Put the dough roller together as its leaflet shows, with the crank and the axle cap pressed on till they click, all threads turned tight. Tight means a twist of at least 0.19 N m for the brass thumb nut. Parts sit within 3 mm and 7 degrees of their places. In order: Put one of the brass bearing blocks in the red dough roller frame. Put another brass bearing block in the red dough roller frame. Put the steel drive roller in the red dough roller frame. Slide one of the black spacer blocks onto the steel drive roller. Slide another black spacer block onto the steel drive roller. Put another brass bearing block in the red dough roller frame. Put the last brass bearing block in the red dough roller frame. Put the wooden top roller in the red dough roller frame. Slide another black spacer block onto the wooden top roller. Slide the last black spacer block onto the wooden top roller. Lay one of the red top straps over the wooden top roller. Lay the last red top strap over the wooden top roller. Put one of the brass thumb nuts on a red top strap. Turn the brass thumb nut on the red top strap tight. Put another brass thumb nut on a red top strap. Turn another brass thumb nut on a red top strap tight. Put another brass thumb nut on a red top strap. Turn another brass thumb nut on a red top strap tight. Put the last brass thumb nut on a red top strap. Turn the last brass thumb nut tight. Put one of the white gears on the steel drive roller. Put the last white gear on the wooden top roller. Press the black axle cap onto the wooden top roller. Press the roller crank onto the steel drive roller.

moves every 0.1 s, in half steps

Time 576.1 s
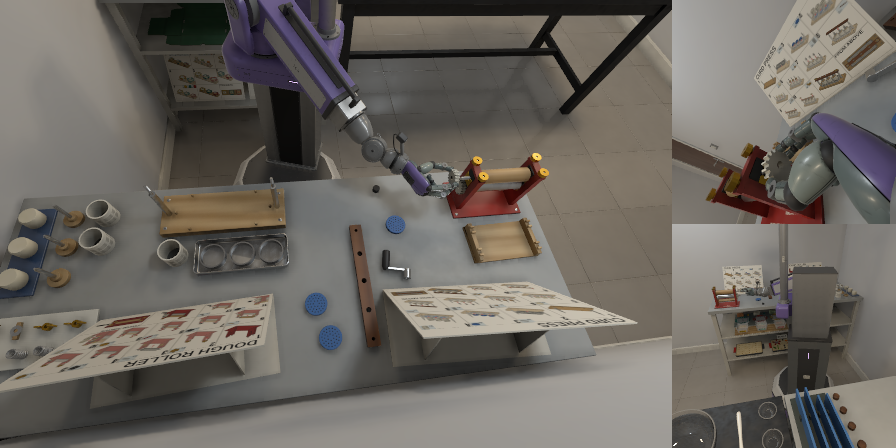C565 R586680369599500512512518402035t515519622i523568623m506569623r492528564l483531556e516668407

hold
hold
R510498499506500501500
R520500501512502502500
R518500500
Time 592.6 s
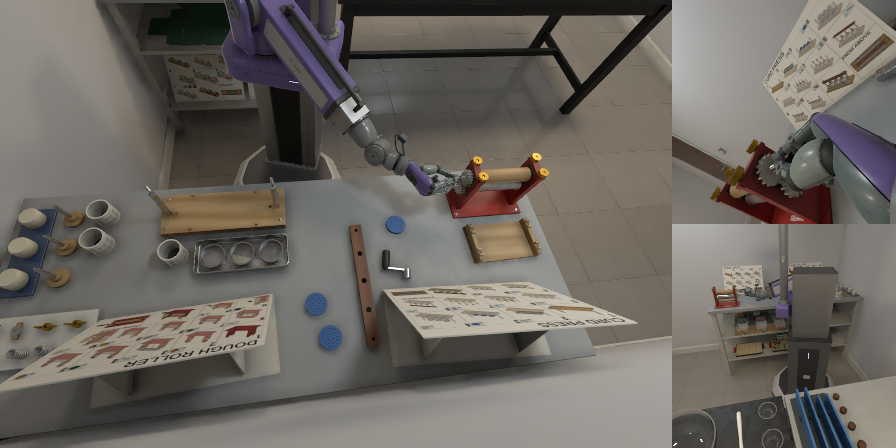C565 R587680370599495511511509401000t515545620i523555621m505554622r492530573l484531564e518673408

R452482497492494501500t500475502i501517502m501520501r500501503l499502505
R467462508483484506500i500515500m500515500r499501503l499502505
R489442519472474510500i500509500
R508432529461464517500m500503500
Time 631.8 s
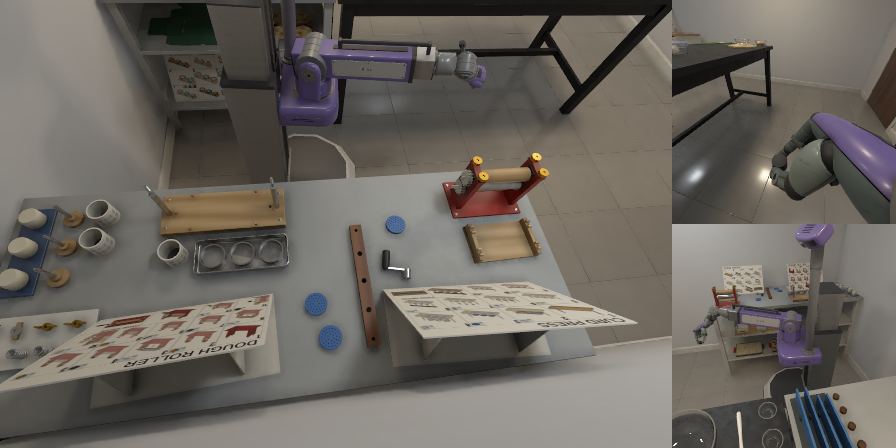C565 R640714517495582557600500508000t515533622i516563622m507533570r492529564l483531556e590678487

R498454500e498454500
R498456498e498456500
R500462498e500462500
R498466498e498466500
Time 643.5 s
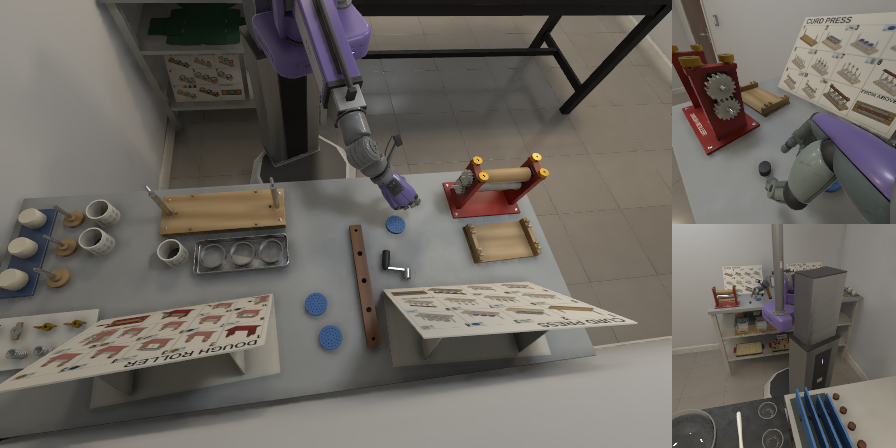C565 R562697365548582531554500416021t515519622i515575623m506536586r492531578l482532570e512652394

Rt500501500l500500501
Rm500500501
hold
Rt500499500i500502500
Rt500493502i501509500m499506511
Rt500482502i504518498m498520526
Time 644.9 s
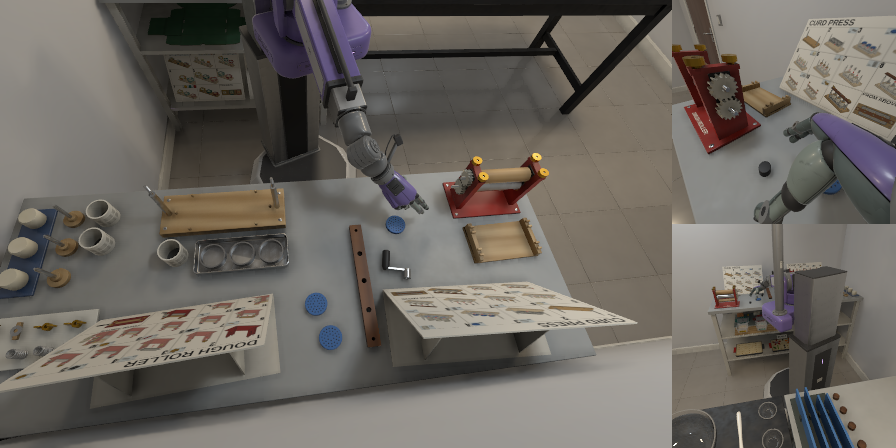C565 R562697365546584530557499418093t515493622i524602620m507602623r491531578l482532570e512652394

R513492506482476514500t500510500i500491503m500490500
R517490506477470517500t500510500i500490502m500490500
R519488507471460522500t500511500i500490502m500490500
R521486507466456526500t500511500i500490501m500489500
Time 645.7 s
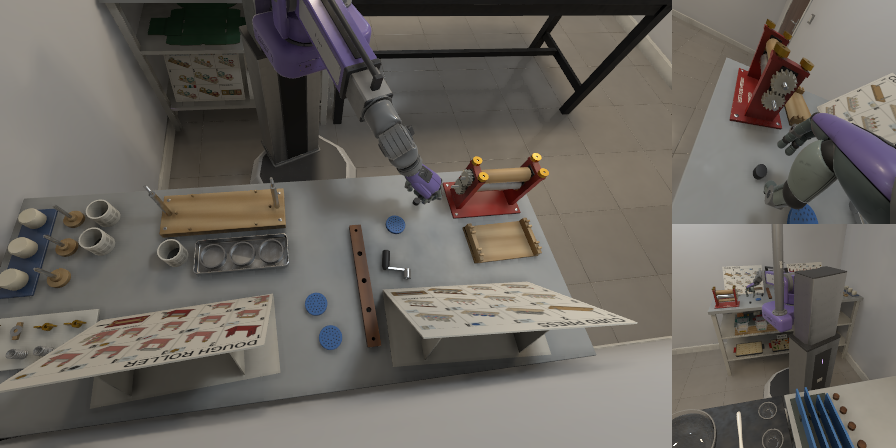C565 R569694365505600506592497461045t515516622i524576623m507574623r491531578l482532570e527642392

R508508501484478512500t500506500i500495500m500496500
R504516501491484507500t500501500i499500500m500499500
R502512500495492503500t500507498i499494499m500493498r500500498l500500499
Rt500498500i500499500m500499500r500500499l500500501
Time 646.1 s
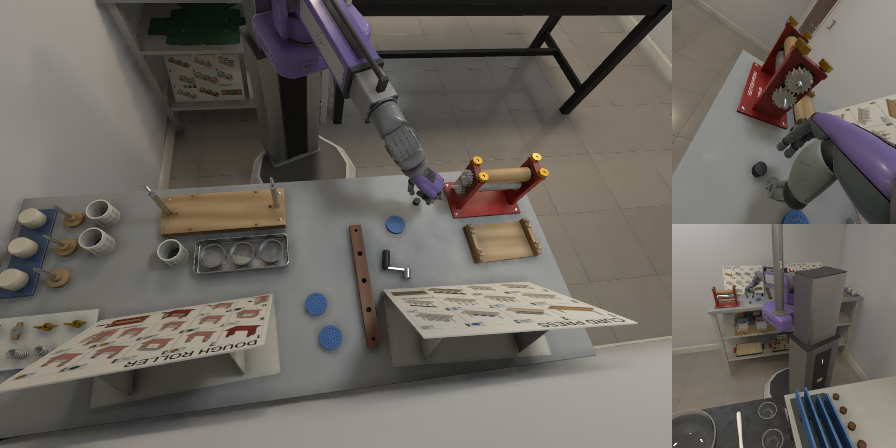C565 R570696365500600500596500471034t515522621i523571622m507570622r491531578l482532569e530643392

Rt499500500i500499500r499500500
Rt500500501i500503501m500502501r500500501
Rt501517496i499494499m499493498r500499498l501500499
R499508504t500503500i500498500m500498500r500500499l501501500
R501522510m500501500
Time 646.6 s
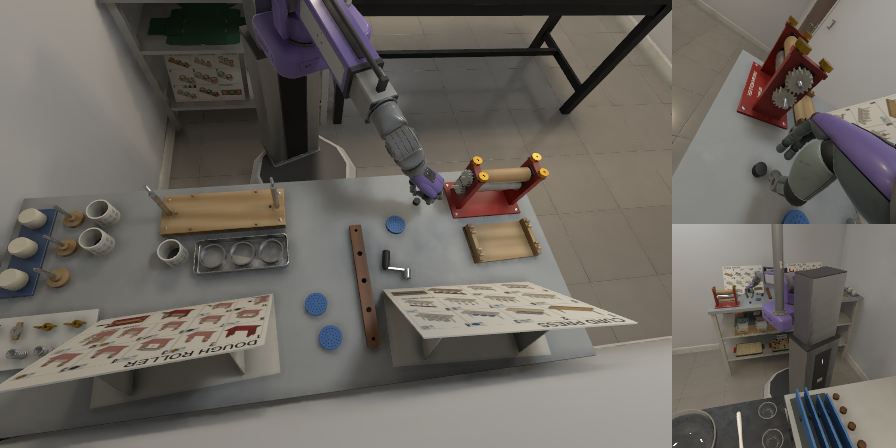C565 R570697366500600500596500470024t516529620i523569622m506567622r491531577l482532569e531643392

R500534512t500505500i500496500m500498500r500500498l501500500
R501540508t500499501i500500501m500501501r501500500l500500501
R499540504t500503500i500499500m500498500r500499500
R498532502t500497501i501502500m500502501r500500501
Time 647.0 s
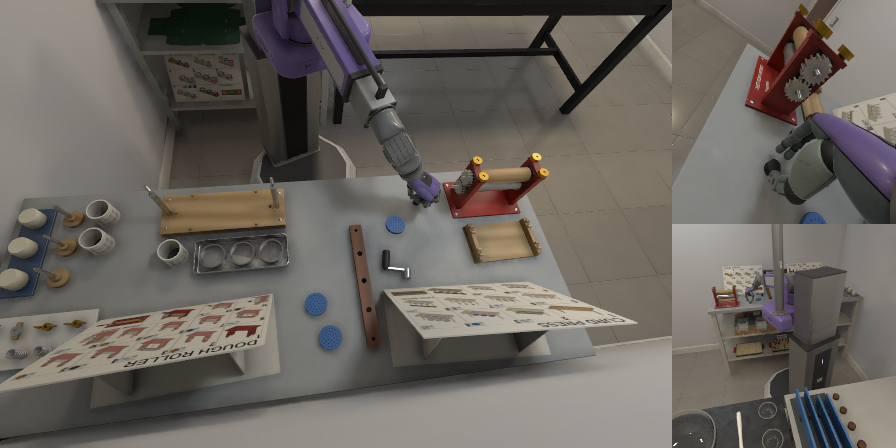C565 R571705367500600500596500470026t515528622i523569623m506568623r492531578l482532570e531650393

R498520502
R498506500t500498500i500501500m500502500
hold
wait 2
Rt500502500i500497500m500498500
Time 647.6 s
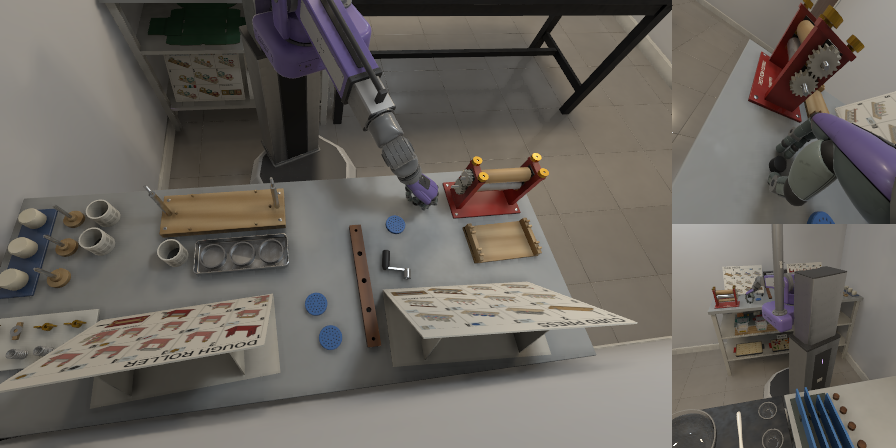C565 R570708367500600500596500470029t515526622i524570623m506570623r492531579l482532570e531652393

Rt500505500i500494500m500495500
Ri500494500
Rt500504500i500493499m500495500
Rt500504500i500494499m500495500
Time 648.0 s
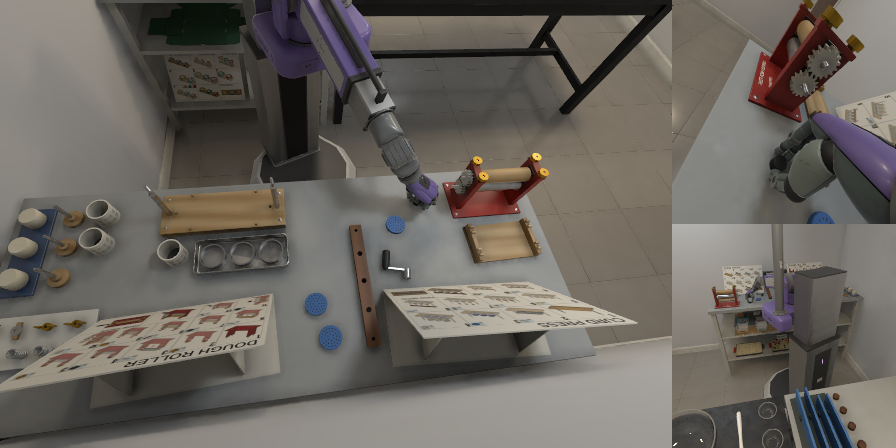C565 R570708367500600500596500470019t515530622i524563623m506565623r492531579l482532570e531652393

Rt500499500i500499500m500495500
Ri500501500m500495500
Rt501508498i499497500m500498499r500500498l501500499
Rt501516496i499494499m500496498r500499496l501499496
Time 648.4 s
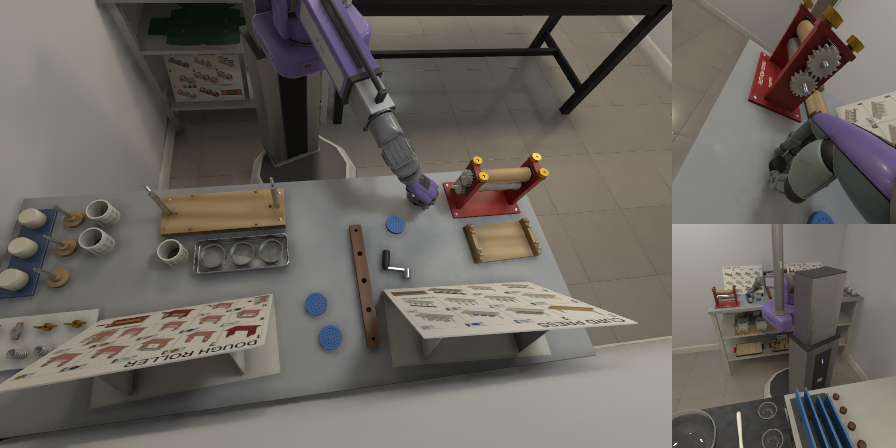C565 R570708367500600500596500470017t515529622i524562623m506561623r492531578l482532570e531652393

Rt501511497i499496499m500498498r500499496l502499496
Rt501511497i499495499m500495498r500499496l502499496
Rt501512496i499494499m500494497r500499496l502500496
Rt501513495r500499496l501499496
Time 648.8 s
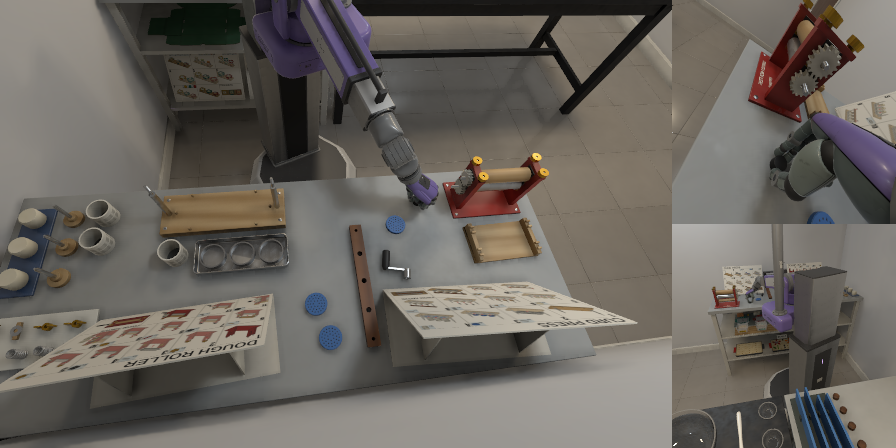C565 R570708367500600500596500470015t515532622i524562623m507562623r492530574l483531565e531652393

Rr500499496l501499496
Rr500499496l500499496
Rm499494498r500499496
R500488502r500499496
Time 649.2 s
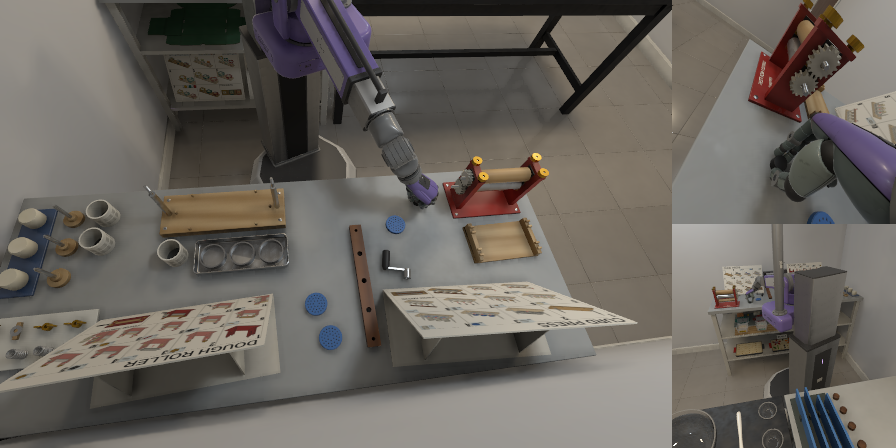C565 R570708367500600500596500470015t515532622i524562623m507561622r492529570l484530560e531652393

R499468504500502498500r500499496l501501498
R506456513507506491500
R516458528517512478500
R527466542527520465500t502513495i499493498r500500497l500501500
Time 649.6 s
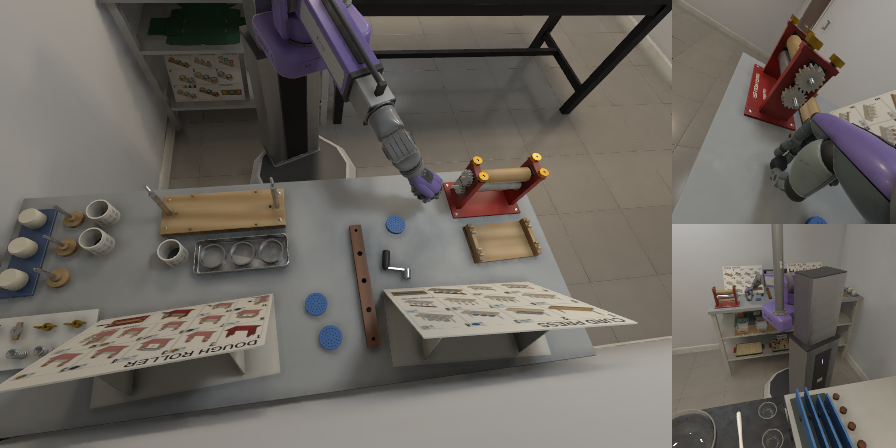C565 R573701370507600505594495466014t515532622i524562623m506561623r492528566l484531557e530648395

R530470548534526456500t502515495i499492498m500493497
R528472546539530453500t502517494i498491498m500491497r500501498
R525470542541532451500t502518493i498490497m500491496r500501498
R520468531543534451500
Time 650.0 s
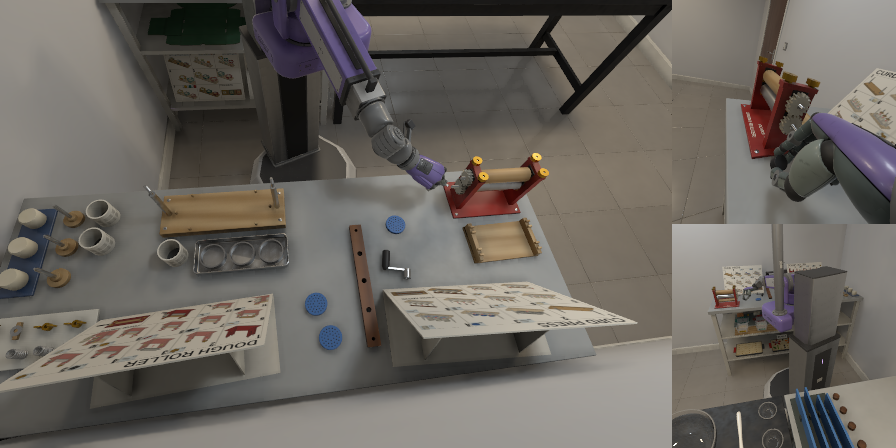C565 R580694380541588525580478444014t515533621i524562623m506561623r492529565l483531557e525652402

R516466518543536451500
R511468506545536452500
R505468493545534454500
R499472480545536454500
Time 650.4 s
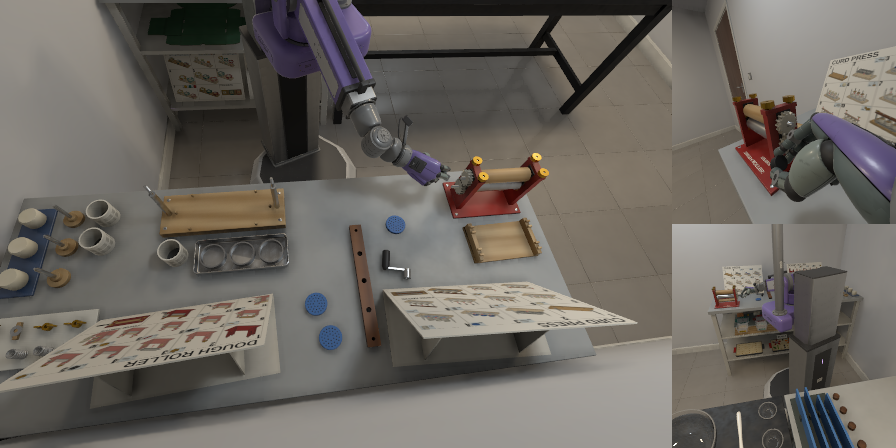C565 R584686382574559533555476420014t515533621i524561622m506561622r492529564l483531557e520659408

R494476471546536456500
R491482464546534458500
R487488460542532459500
R489492462537530465500
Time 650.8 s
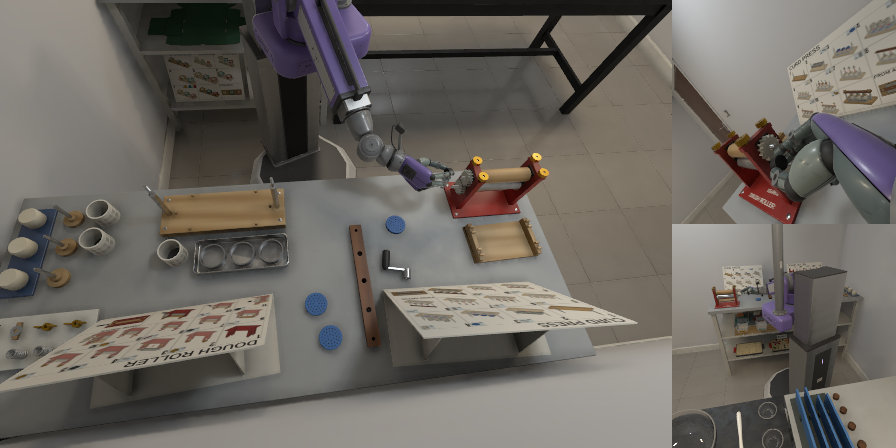C565 R584681375594522525528492404014t515533621i524561622m506561622r492529564l483531557e518666409

R492496469532526470500
R501498478525520477500
R514500486516514484500
R517500494509508491500t502515495i499492498m500493497
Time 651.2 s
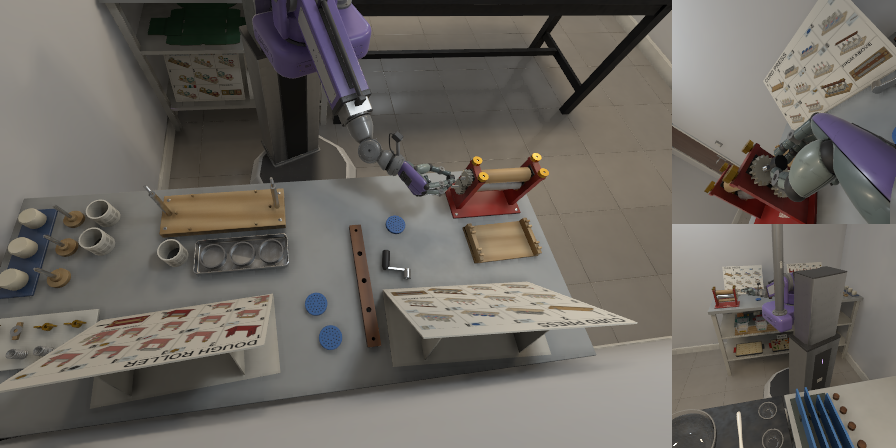C565 R584680369599502513513507401014t515533621i524561622m506561622r492529564l483531557e520670410

Rt502512496i499494499m500494498
R500498500
Rt501512496i498493498
hold
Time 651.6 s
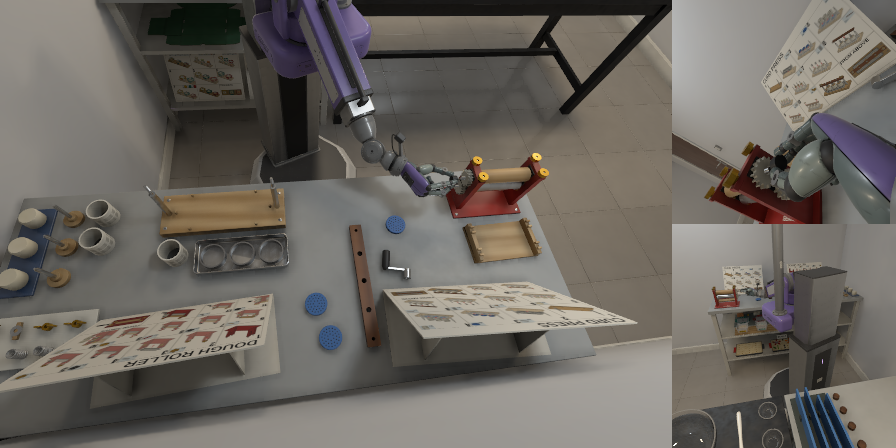C565 R585680369599500512512509401014t515532622i524562623m506561623r492529564l483531557e522671411

hold
R504496503
R509496505
R512496504
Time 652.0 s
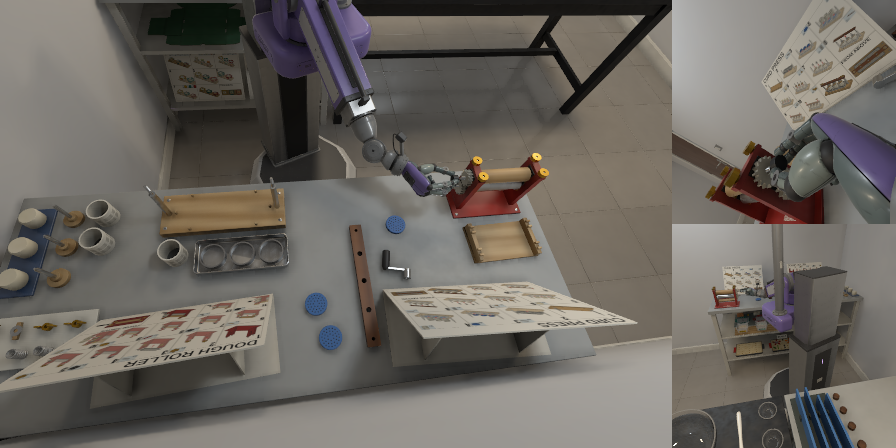C565 R586680369599500512512509401014t515532622i524562622m506561623r492529564l483531557e523671411

R510498503
R508498501
R508498501
R506498501
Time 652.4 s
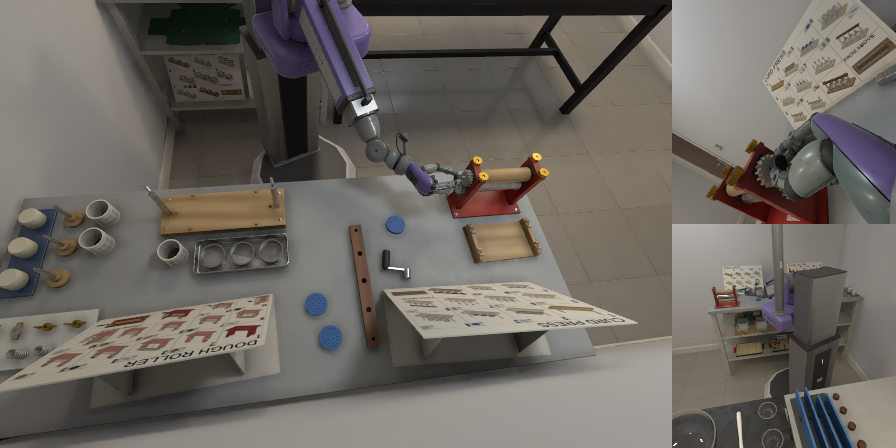C565 R589680369599500512512509401014t515532622i524562622m506561623r492529564l483531557e524671411

R504498503
hold
R500498500
hold
hold
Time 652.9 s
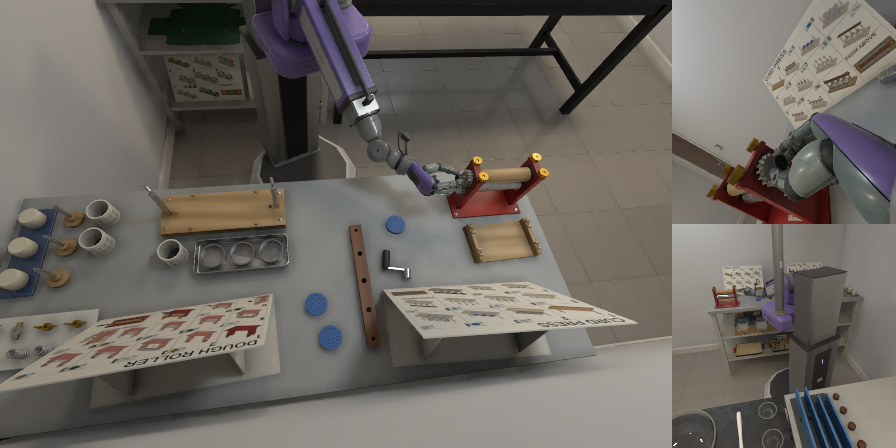C565 R590680370599500512512509401014t515532622i524562622m506561623r492529564l483531557e525671411

hold
hold
R500498500
R502498500
hold
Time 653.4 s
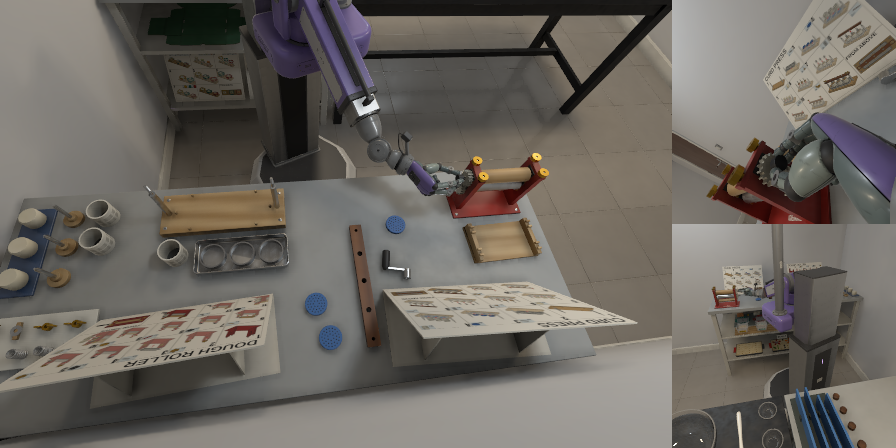C565 R590680370599500512512509401014t515532622i524562622m506561623r492529564l483531557e525671411

hold
hold
R502498500t502518493i499490497m499491495
Rt502522491i498488497m499488495
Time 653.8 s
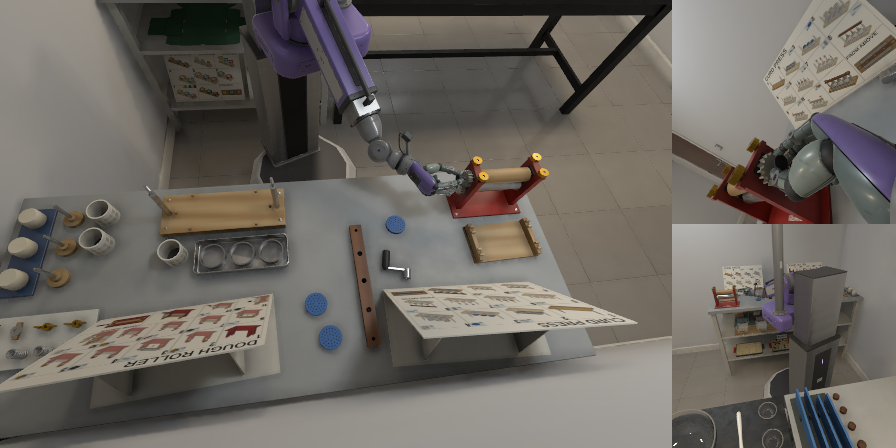C565 R590680370599500512512509401013t515532622i524561622m506560622r492529564l483531557e526671411

Rt502523491i498487497m500488495
Rt502523490m500489495
hold
hold
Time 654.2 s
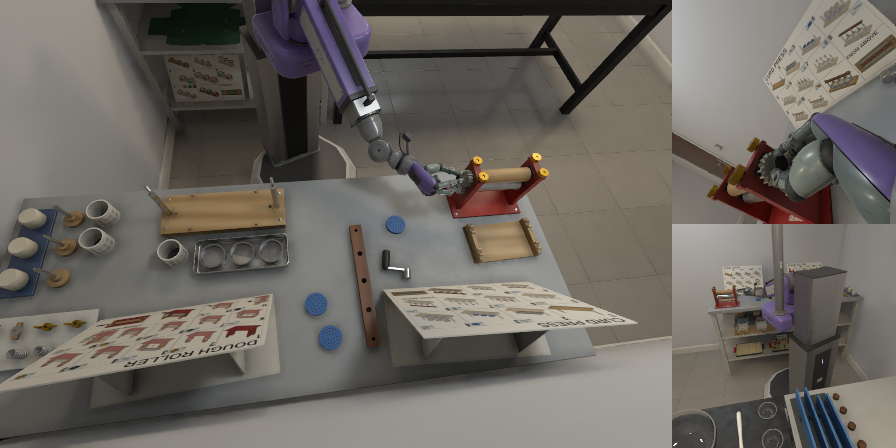C565 R591680370599500512512509401013t514532622i524560622m506560622r492529564l483531557e526671411

R502498502t504524490i498489497
R506498503
R506498501
R506498501
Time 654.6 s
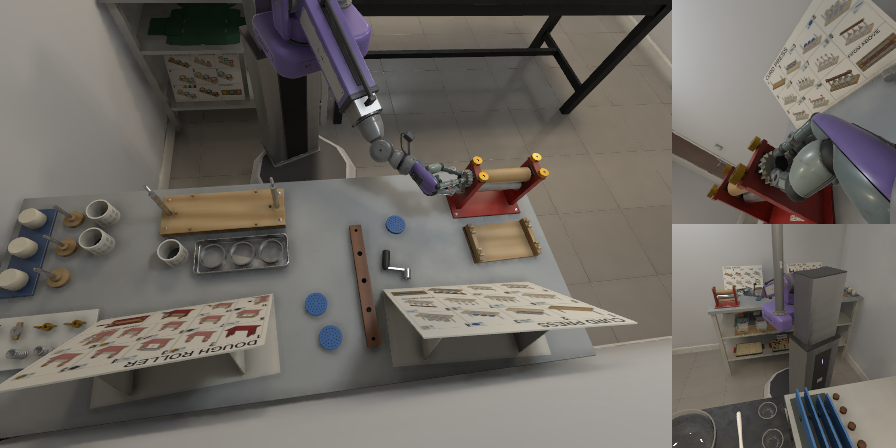C565 R592680370599500512512509401013t514532622i524559622m506560622r492529564l483531557e527671411

R508498503
R508498503
R508498503t506527487i497488496m499487494
R510498503t507530485i497487495m499486493
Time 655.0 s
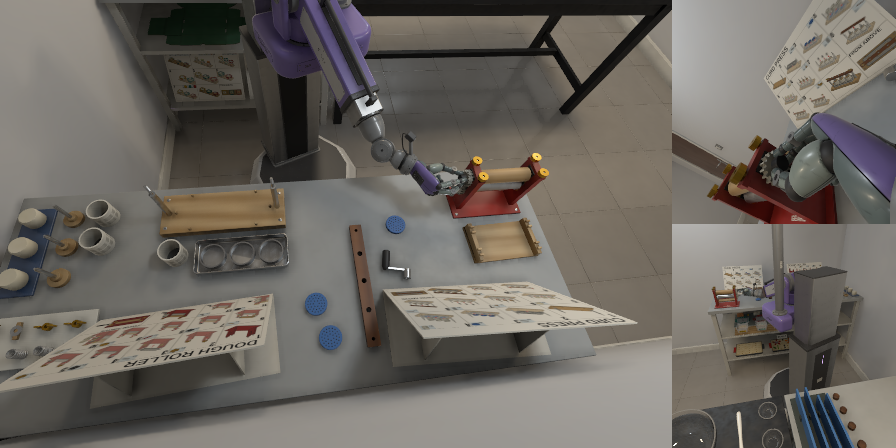C565 R593680370599500511511509401011t514533621i524559622m505560622r492529564l483531557e528671411

Rt507533483i496484494m500484492
Rt506531484
hold
hold
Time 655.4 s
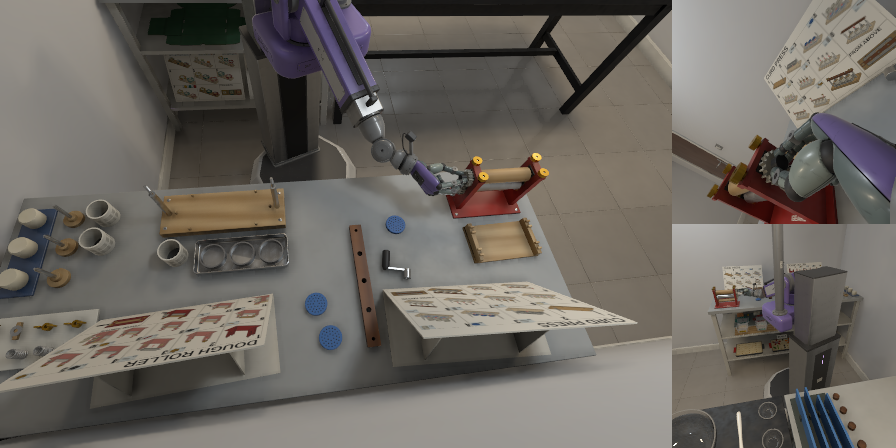C565 R593680370599500511511509401012t515533621i523560622m507560622r492529564l483531557e528671411

R498498502
R490498501
R488498498
R488498498t504525489i498486496m498488495r499500498
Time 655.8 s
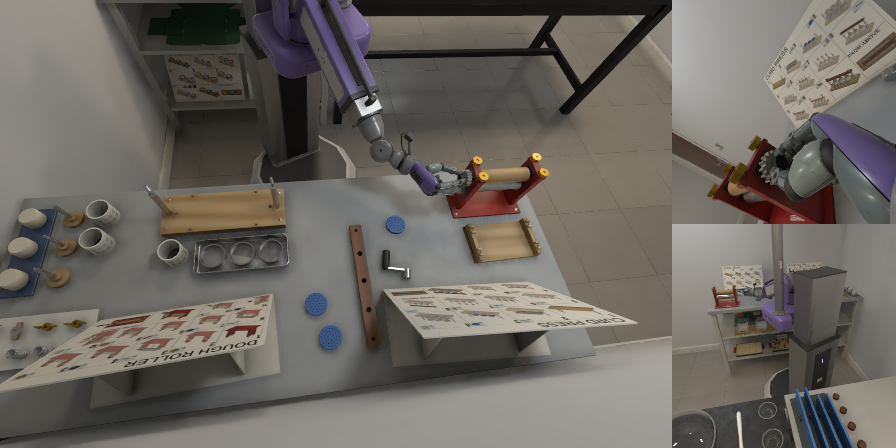C565 R592680370599500512512508401012t516533621i523560622m508560622r492529564l483531557e527671411

R490498499t503523490i498488496m498489495
R490498499t503526488i498485495m498487494
Rt504529486i497484495m499485493
R490498499t504532484i496482494m499484492
hold
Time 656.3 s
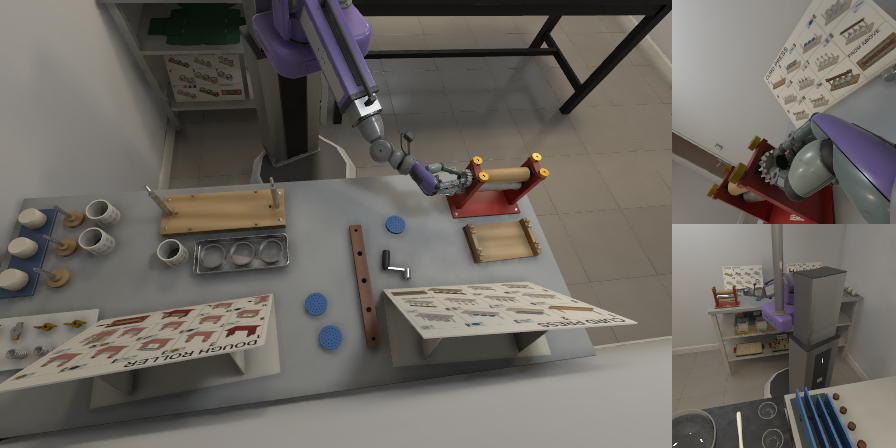C565 R592680370599500512512508401012t516534621i524561622m505560622r492529564l483531556e527671411

hold
hold
R496498499
R502498500
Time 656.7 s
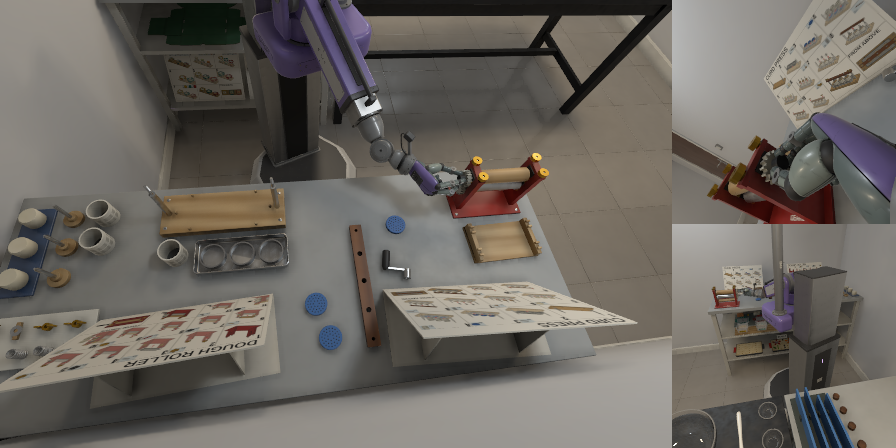C565 R592680370599500512512508401011t516534621i523561622m504559622r492529564l483531556e527671411

hold
Rt503528486i498483494m502487493
Rt501521491i499487496m502490496
hold
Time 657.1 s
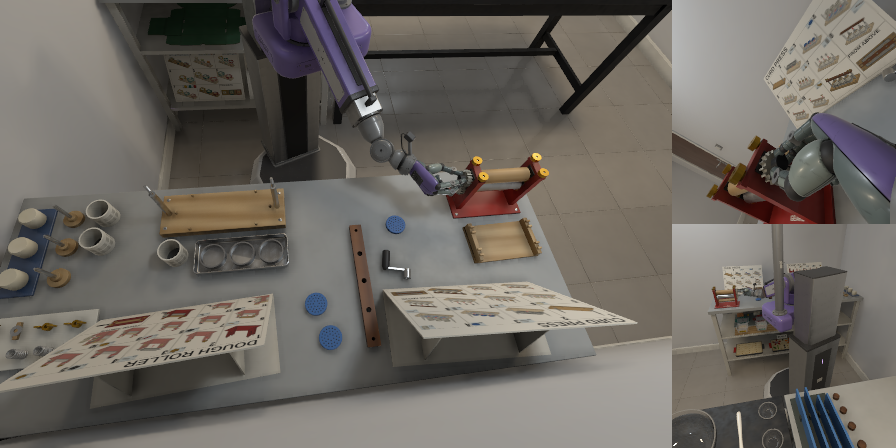C565 R592680370599500511511509401012t515533621i524560622m506560622r492529564l483531556e527671411

Rm500490495
Rt501512496i499494498m500494497r500500499
R500496502t501500500i499500500m500499500r500500499l501500500
Rt501500500i499501500m499500500r499500500l499500500
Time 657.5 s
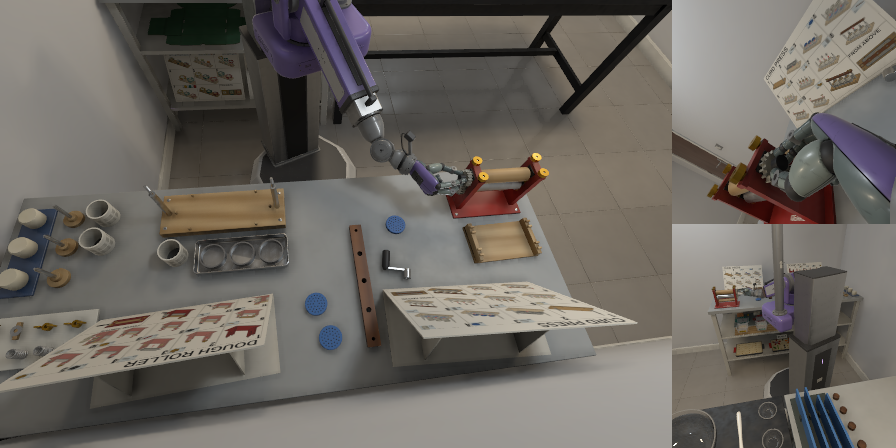C565 R592680370599500512512509401015t515532622i524561623m506561623r492529564l483531556e527671411

Rt501500500i499501500m500500499r499500500l500500501
R498498500t501500499i500501500m500501499r500500499l500500501
R496500499i500501500r501500500l501500500
Rt501495499i500505500m500504500l501500501
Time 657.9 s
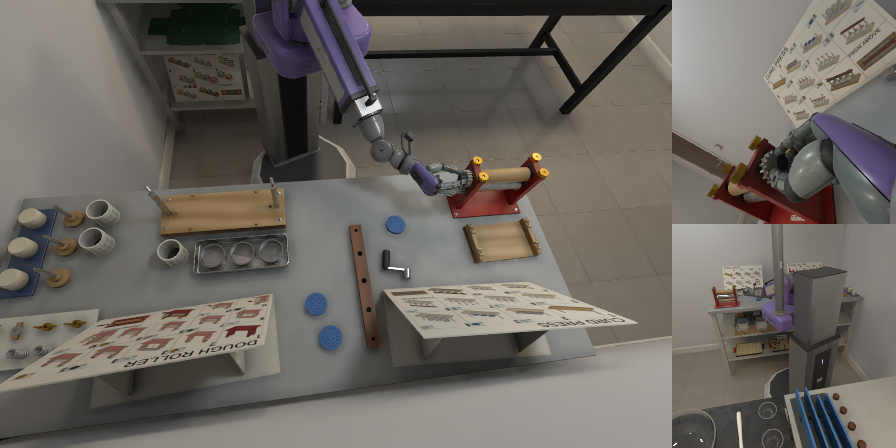C565 R592680370599500512512509401018t515531621i524563623m505563622r492528564l483531556e527671411

R494498499t500491500i500511500m501509500r500501505l500500505
R490498499i500511500m501510500r499501506l500500509
R484498498i500505500m501506500l500501510
R476498499t500499500r500500505l500501505
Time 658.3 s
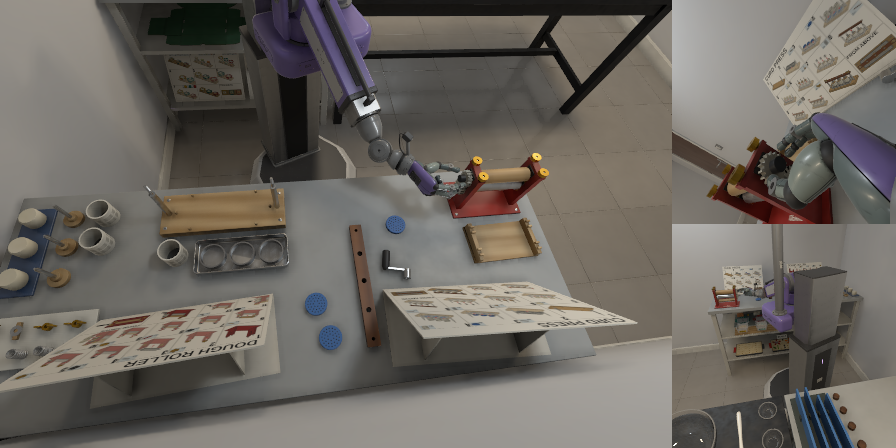C565 R590680370599500512512508401036t515522621i524574623m506573622r492530572l482531565e526671411

R470498498i500498500r500500505
R472498496r500501503l500501502
Rr499502503l500500505
hold
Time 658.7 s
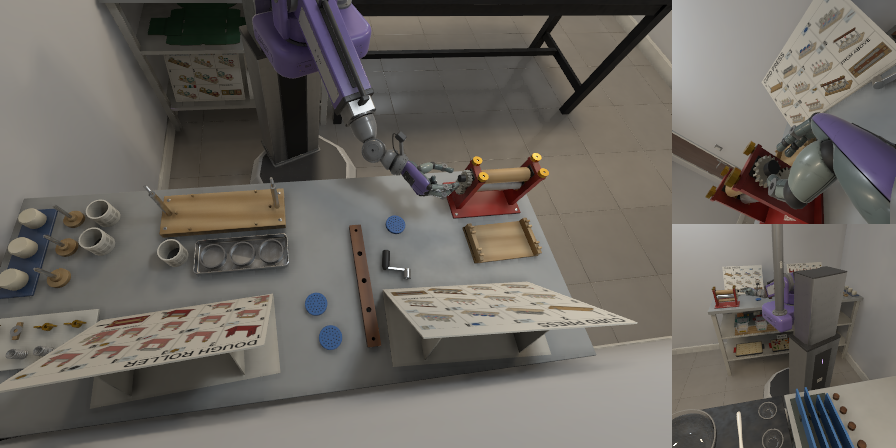C565 R586680369599500512512508401035t515523621i524572623m506573622r491531577l482532569e522670411

Rl500500502
Rl500501501
R498496500i500501500
R501480496
R505458493500498500500
